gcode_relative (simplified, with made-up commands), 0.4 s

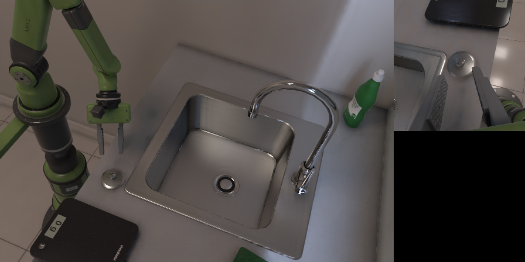R 300 -99 971, 30 -59 -75, -89 -45 0, 40. Camera 658 -574 1827, -16 59 -79, 93 36 8

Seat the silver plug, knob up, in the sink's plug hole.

G91 G1 X2.7 Y-6.3 Z-5.2
